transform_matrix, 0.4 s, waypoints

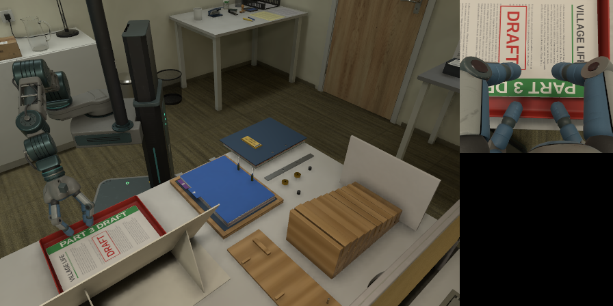R 15 667 806, -27 42 -87, 93 -13 -35, 64, tips 0 -40 157, 40 0 157, 0 43 158, -42 0 158. Base. Camera -386 1423 1597, -8 -80 -59, -99 11 -1
matrix: 0.260 0.926 -0.272 0.015 0.899 -0.129 0.419 0.667 0.353 -0.354 -0.866 0.806; gripper: 0.064; thumb: 0.000 -0.040 0.157; index: 0.040 0.000 0.157; middle: 0.000 0.043 0.158; ring: -0.042 0.000 0.158
base: 0.000 0.000 0.000

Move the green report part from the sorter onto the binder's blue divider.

matrix: 0.259 0.927 -0.272 0.016 0.899 -0.128 0.418 0.666 0.353 -0.353 -0.866 0.807; gripper: 0.062; index: 0.040 0.000 0.156; middle: 0.000 0.040 0.158; ring: -0.040 0.000 0.158
